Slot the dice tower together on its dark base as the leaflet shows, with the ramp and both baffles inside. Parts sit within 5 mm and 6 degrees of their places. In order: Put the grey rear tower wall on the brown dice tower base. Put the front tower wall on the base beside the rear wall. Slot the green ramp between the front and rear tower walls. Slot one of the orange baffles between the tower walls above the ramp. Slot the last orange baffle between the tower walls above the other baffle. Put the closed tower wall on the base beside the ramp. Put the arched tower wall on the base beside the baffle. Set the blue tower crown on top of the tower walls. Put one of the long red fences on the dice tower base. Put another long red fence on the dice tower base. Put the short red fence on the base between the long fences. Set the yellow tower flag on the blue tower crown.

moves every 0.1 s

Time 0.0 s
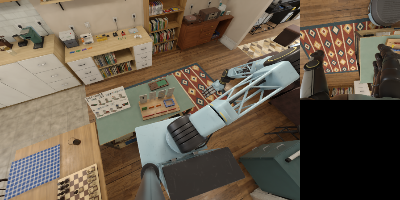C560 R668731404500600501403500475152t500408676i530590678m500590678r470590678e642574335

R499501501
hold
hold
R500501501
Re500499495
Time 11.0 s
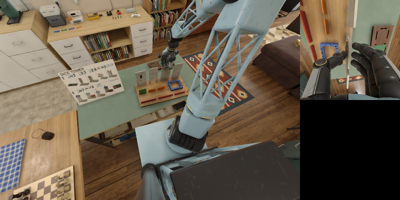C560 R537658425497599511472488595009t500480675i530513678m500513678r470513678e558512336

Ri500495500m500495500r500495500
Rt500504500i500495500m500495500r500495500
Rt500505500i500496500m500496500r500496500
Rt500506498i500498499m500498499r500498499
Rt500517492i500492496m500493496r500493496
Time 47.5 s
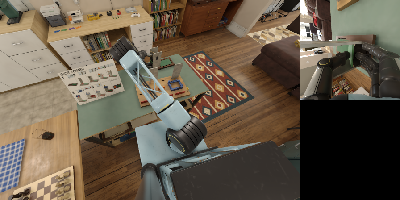C560 R506687474579560511443579479014t500489675i530544678m500527676r470546680e467586371

R491495498r500470496
R482489494r500479496
R474484490501501501500r500487497
R468477482503503503500r500496499
R467473474505504506500r500508502e487464470
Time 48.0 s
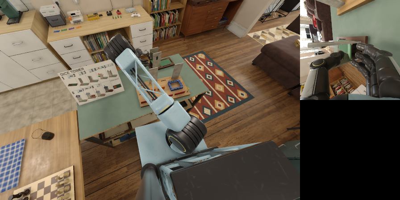C561 R493678467578562511440578483032t500471676i530527678m500526678r470516676e463580365

R473469466507507509500r500511502e484456459
R482467461510510512500r500509502e490447455
R493468459511512514500e495445452
R501469458510514516500e494450447
R506471457510515516500e492457444
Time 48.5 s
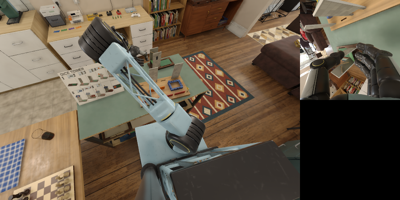C560 R487661445562578510422561511032t500471676i530527678m500526678r470526678e458555342

R510472457510515516500e493462443
R513474457509516515500e496467444
R515475457507516515500e503468449
R516478456507517516500e517461454
R518483455506518516500e531455460
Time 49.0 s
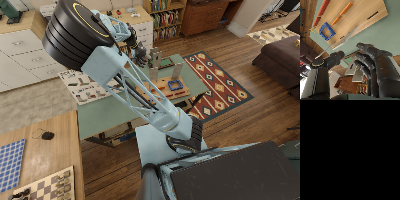C560 R495647421539591510416531544032t500471676i530527678m500526678r470526678e459536314

R519488454505519516500e539454464
R517499455504520517500e542458469
R516510456503522519500e544463476
R515523462502523519500e542471489
R513535469501523519500e539479504
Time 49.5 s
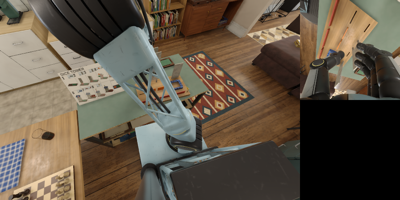C560 R502652397510599507435501576032t500471676i530527678m500526678r470526678e480516301

R510542477499521518500e525490515
R507542484498518516500e505504522
R505541489498516513500e491513526
R504542493498514512500e483520531
R504543496498513512500e478527537
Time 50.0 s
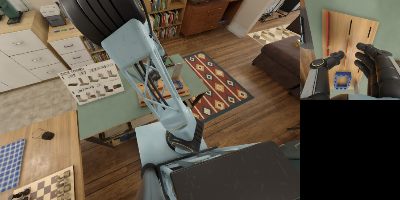C560 R506674389485599505464490593032t500471676i530527678m500526678r470526678e480520315

R503540499498511510500e489522538
R502530501498507507500e505511531
R502518501499503504500
R500508501500501502500
hold
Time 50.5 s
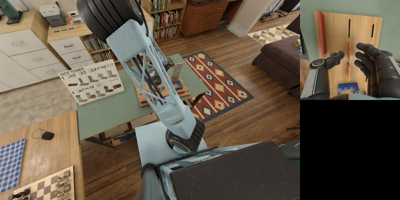C560 R506685388477597505474489596032t500471676i530527678m500526678r470526678e478527329

hold
hold
hold
R501507501
R502513500
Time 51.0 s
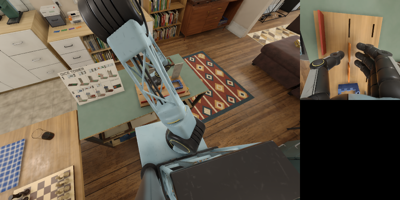C560 R506686388477597505474489596032t500471676i530527678m500526678r470526678e477528330

R502518500
R501520500
R501517501
R500512501
R499507501
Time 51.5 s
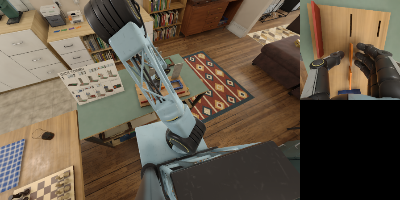C560 R507694388477597505474489596032t500471676i530527678m500526678r470526678e476533337

hold
hold
hold
Rt500521497i500514501m500485496r500513501
Ri500515501m500483494r500514501
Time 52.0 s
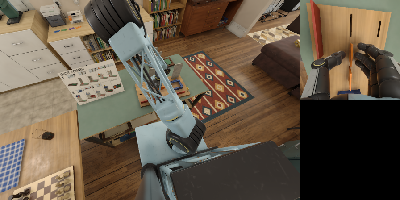C560 R507694388477597505474489596016t500480675i530533679m500519677r470532679e476533337

Rt500521496i500515501m500483494r500514501
Ri500514500m500484493r500514500
Rt500512496i500514499m500484492r500513499
Rt500517493r500512499
Rt500518492
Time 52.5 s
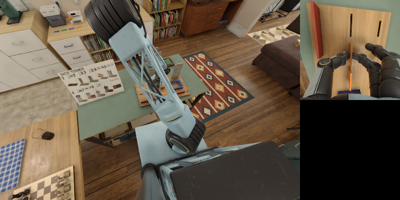C560 R507694388477597505474489596000t500491674i530553678m500514674r470552679e476533337

hold
Rm500482492
Rt500515493m500481491
hold
hold
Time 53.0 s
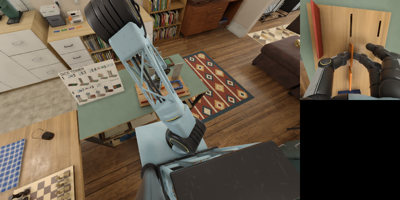C560 R507694388477597505474489596000t500492674i530554678m500515675r470554678e476533337

R500494501e501494492
R500487501
R500479501
R501472502500501500500
R501459502499503501500e517471466
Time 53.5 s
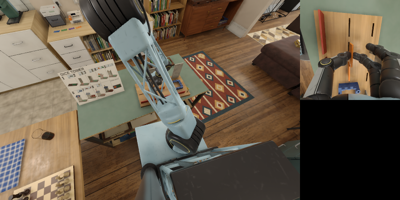C561 R507683388477597506476489596000t500493674i530555678m500515675r470554678e479527330

R503448503497505502500e521469460
R508442508496509504500e526471464
R515443514494514506500e527476475
R522448522491518508500e524486494
R529457528490519509500e519496512
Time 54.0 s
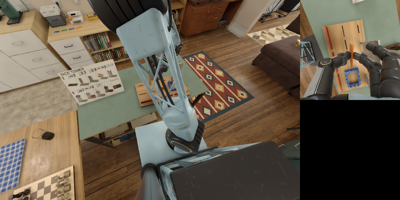C560 R515652395468595503500497600000t500493674i530555678m500515675r470554678e491514316

R533468533490518509500e514504526
R533477534490517508500e511510536
R532485535491515508500e511514540
R531491536492514507500e512517542
R530494537492513506500e513519542
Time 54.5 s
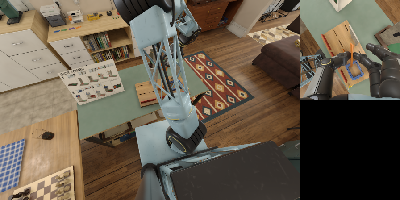C560 R532641413455589499528515595000t500493674i530555678m500515675r470554678e496521336

R529497540492512506500e516522544
R529500543492512506500e519525546
R528503546492513506500e522528546
R526506551491513506500e525532548
R523509556490514507500e529537548
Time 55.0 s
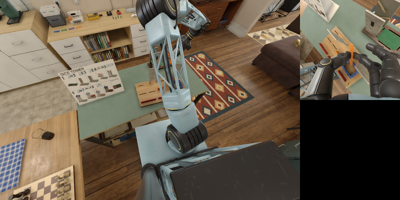C560 R546641437446584496546534582000t500493674i530555678m500515675r470554678e507537363

R519514560489515507500e532541547
R513517561488516507500e534544544
R505521561486517508500e534546540
R497525560486517508500e533547535
R488528558485517508500e530547529
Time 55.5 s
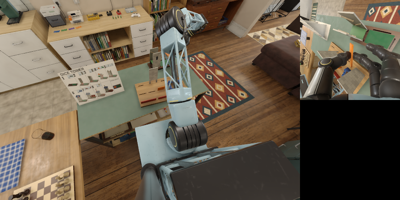C561 R549650469434575492560559553000t500493674i530555678m500515675r470554678e524563387

R480529553484517508500e529544524
R475529544485515507500e528532516
R475525533488513506500
R479518521493509504500
R485513511496505502500
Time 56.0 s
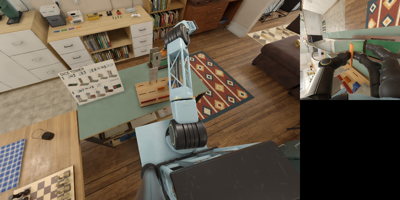C561 R538662486425566490562574524000t500493674i530555678m500515675r470554678e537584396

R492507505499503501500
R497503502
hold
hold
hold
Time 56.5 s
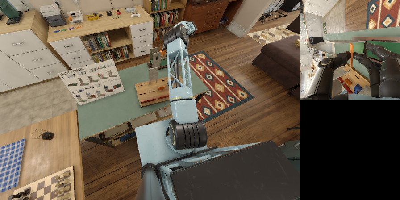C561 R537662487425565491562575523000t500493674i530555678m500515675r470554678e536584397

hold
hold
R499504499500500502500
R499506497500500503500
R497507497
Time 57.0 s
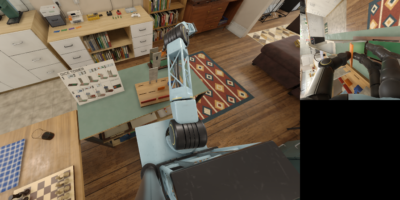C561 R536664486423563492560576523000t500493674i530555678m500515675r470554678e537584397

R494506498
R493506499
R494506500
R493507499
R491508498
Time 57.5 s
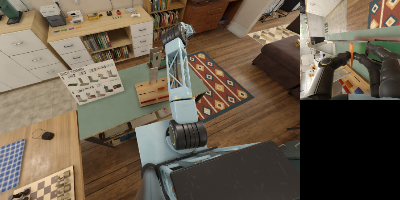C560 R533666485423563492560576523000t500493674i530555678m500515675r470554678e534583396

R490510497
R489511497
R488511497
R488511497
R489511497e487498498
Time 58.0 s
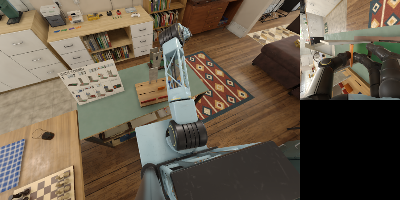C560 R527671482423563492560577523000t500493674i530555678m500515675r470554678e530583396

R489511497
R490509497
R494507498
R496505500
R497504501
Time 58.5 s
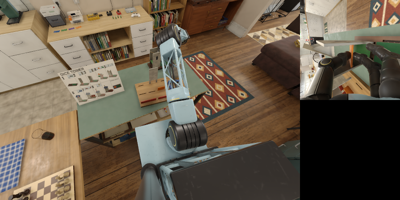C560 R523674481423563492560576523000t500493674i530555678m500515675r470554678e526583396

hold
hold
hold
Rt500488502m500507498
Rt500481503
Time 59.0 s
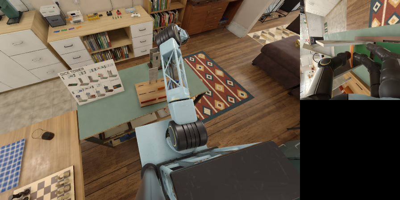C560 R523674481423563492560576523005t500489675i530555678m500517673r470554678e525583395

Rt500479503m500508498
Rt500490502m500511502
Rt500502500m500505504
Rt500508499m500500503
Rm500498503
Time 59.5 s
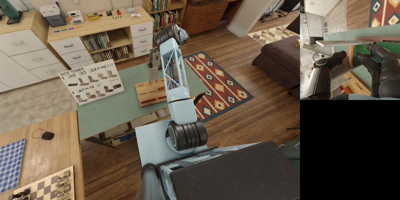C560 R523674481423563492560576523023t500480676i530555678m500526676r470554678e525583395

Rt500505499
hold
hold
R504499503t500489500i500498500m500501501r500499500
R510494505i500495500r500495500
